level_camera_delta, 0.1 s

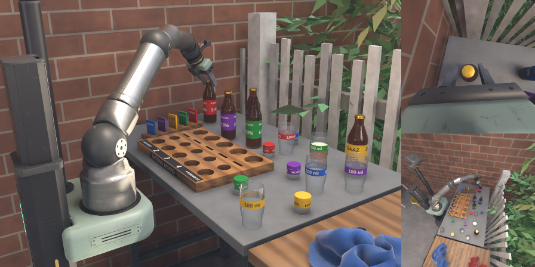R 27 345 1733, 41 82 40, 71 0 -71, 49. Base. Camera 522, -1 32 95, 100 3 0

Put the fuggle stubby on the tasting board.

R500500501500500500471
